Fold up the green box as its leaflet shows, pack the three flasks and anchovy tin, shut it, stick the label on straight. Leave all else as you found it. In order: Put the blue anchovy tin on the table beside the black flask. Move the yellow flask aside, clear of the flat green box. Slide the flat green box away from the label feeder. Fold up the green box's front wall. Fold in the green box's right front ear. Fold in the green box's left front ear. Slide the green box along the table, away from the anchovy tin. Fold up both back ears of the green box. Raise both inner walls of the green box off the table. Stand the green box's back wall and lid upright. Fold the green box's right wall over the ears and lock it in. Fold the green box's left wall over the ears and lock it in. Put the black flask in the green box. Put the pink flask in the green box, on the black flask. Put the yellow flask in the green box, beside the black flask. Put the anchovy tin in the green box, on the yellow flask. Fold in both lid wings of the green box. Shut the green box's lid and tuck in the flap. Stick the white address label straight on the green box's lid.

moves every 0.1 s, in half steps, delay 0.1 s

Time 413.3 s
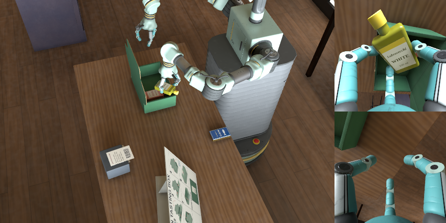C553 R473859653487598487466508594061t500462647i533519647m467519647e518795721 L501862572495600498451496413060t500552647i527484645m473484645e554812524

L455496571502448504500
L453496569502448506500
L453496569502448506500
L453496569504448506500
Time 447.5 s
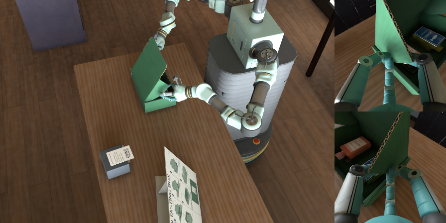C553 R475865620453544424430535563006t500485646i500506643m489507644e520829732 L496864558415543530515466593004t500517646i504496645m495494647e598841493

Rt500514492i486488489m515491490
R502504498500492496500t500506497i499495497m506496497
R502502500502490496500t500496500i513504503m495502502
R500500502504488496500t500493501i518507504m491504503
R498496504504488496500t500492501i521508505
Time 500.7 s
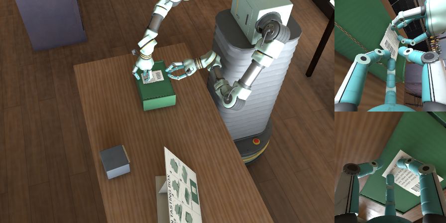C553 R470871592487599496596514525032t500476646i521512646m479512647e510781649 L508866592407535491465406497035t500530647i520491646m479490646e588848530

R516508505 L536448364t500526500i527483500m473483500
R523508508i500503501 L532448364t500527500i525484500m475484500
R531508510 L530450364t500524500i524485500m476485500
R539508513i501505501 L530450364t500523499i521487499m479487499
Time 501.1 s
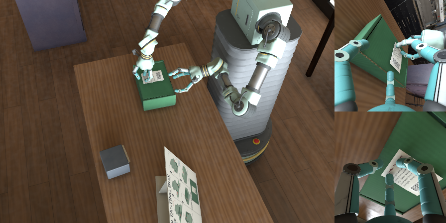C553 R471871592486599496596514525030t500476646i520510647m480509647e510780650 L513859574407535491465406497099t500558647i550472647m450472647e595839515

R541508513m498505501 L530450364t500515500
R541508513i503506502m497506502 L528452370i507496499m493496499
R541506513m497507502 L519464405t500504500e565412441
R541506515i504506502e493506518
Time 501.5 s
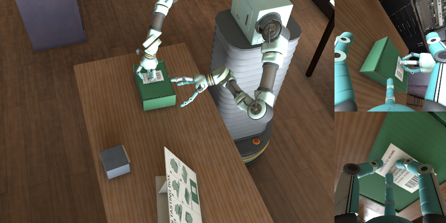C553 R476871594486599496596515525029t500476646i518510646m480509646e509777652 L517852552407535491465406497142t500581647i570459646m430459646e608822498

R541508515m496507502e493510518 L505490482t500500499
R539508515i505506502m496507502e493514518 Lt500499500
R539508515
R541508513i505505502
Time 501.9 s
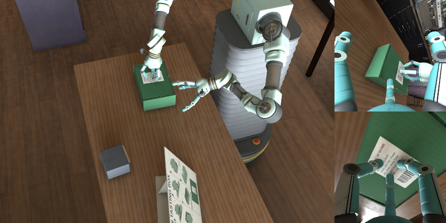C553 R481871595486599496596515525031t500476646i519512646m480511646e508776655 L519849545407535491465406497142t500582646i571459646m429459646e613815494

R541508513i505505502m496506502
R541508513m496506502
R541508515
R539508515
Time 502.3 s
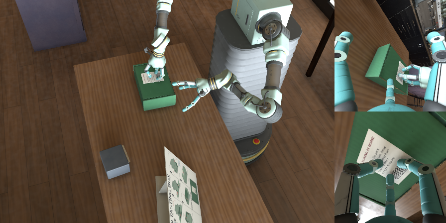C553 R486871596486599496596515525032t500476646i521512646m479512646e508775657 L519849545407535491465406497142t500582647i571459646m429459646e613815494

R533508513
R525508512
R515506513
R507506519
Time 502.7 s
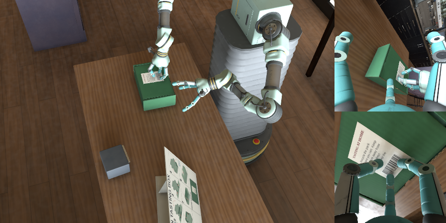C553 R491871598486599496596515525032t500476646i521512647m479512647e508774658 L519849545407535491465406497142t500582647i571459646m429459646e613815494

R500506526
R494506532i504504502
R486506529i504502502
R478506522m501504501
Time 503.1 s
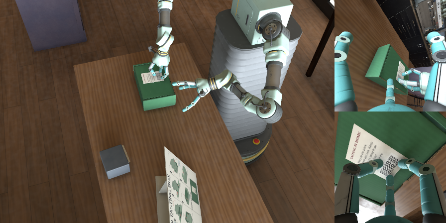C553 R491871600486599496596514525036t500476646i521515647m476513647e507773660 L519849545407535491465406496142t500582647i571459646m429459646e613816494

R469508514i504500501m503503500
R464508505m504500500
R462508499i503498501m505498500
R460508497i502497500m505496500
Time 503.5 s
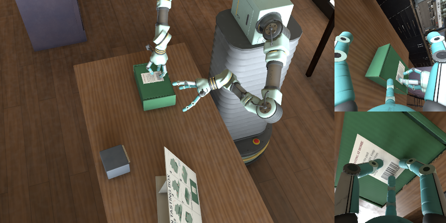C553 R488871602487599496596513525038t500476646i522516647m476519647e507774662 L519849545407535491465406497142t500582647i571459646m429459646e613816494

R460506495i502496500
R460506495m502496499
R460506495500502502500i502496501m501496500
R462506493i501497500m499496500
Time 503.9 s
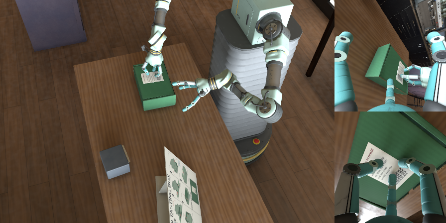C553 R482871600487599496596513525033t500476646i522514647m482516647e507776660 L519849545407535491465406497142t500582647i571459646m429459646e613816494

R462504493m498496501
R462504493i502497501m497496501
R460504493m496497501
R462504493
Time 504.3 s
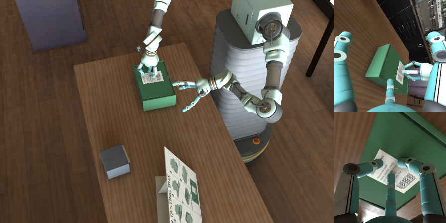C553 R475871599487599497596513525030t500476646i521511646m482511646e508779657 L519849545407535491465406497142t500582647i571459646m429459646e613816494

R464504493m496499500
R466504495i502499501m496499501
R474504498m496500501
R484504499i502500501m496500501
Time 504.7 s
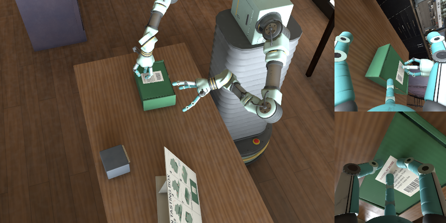C553 R470871597487599497596513525031t500476646i521511646m480510646e508781655 L519849545407535491465406497142t500582647i571459646m429459646e613816494

R492504501m497501501
hold
Rm497501501
hold
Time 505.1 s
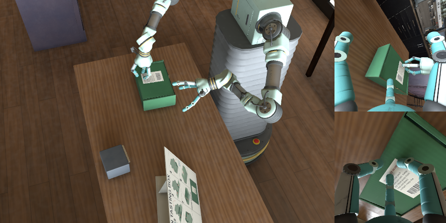C553 R468871597487599497596514525032t500476646i521511646m479511646e509782654 L519849545407535491465406497142t500582647i571459646m429459646e613816494

Ri502500501
hold
R502498504t500491500i511506501m488506501
R502484506t500483500i521511500m479511500
R503468512t500476500i532517499m469517499
R506452521t500473500i528516498m463521495
R508440529t500473500i522514499m475515498
